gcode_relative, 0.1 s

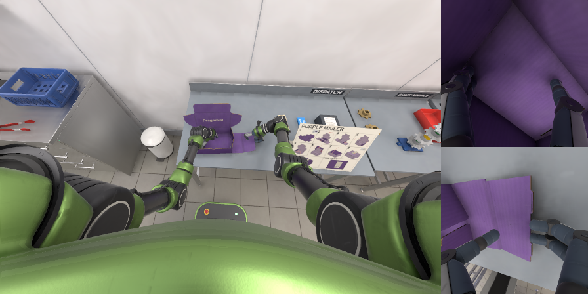R 596 -173 30, -1 29 -96, 9 -95 -29, 44, tips 0 -31 130, 12 30 130, -12 30 130. L 570 113 18, 8 9 -99, 71 -71 -1, 126, tips 0 72 147, 12 -74 147, -12 -72 147. Base. Camera 93 2 916, 44 3 -90, 7 -100 0

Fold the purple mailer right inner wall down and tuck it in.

T1 G91 G1 X0.1 Y1.4 Z4.9 A0.1 B-1.4 C-0.2 S27.5
T2 G91 G1 X0.0 Y0.0 Z0.0 A0.0 B0.0 C0.0 S112.8
